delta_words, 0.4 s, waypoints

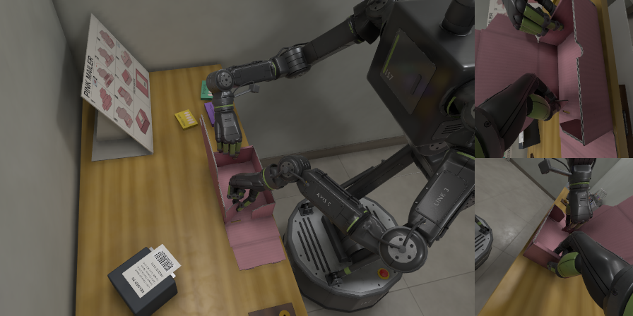R 20 873 745, 3 99 -12, 24 -13 -96, 0, tips 15 38 124, 16 59 126, 7 44 73, -10 40 65, -21 39 58. L 30 880 558, -32 87 -39, 77 0 -64, 0, tips 15 -39 123, 17 -50 125, 7 -45 63, -10 -43 56, -22 -42 51. Base. Camera 1680, 3 77 64, 100 -4 0

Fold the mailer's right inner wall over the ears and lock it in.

R right 1 down 15 tipaway 0 open 1t501511496i502487496m500500496r500500496l501501496 L down 1 tipaway 0t506471485i507532480m500500500r500500500l501500501 B500499500
